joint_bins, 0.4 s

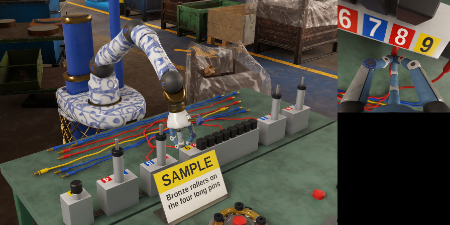R joints -5 48 -16 71 21 56 88, 672 -21 58, 16 8 -98, -23 -97 -12, 0, tips 0 -10 147, 5 3 147, -4 4 144. Torso joints 505. Base. Camera 1652 -839 764, -73 56 -40, 61 79 -1

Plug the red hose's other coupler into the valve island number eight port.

127 121 128 141 128 122 126 111 128 127 130 129 128 131 127 128 130 128 129 128 128
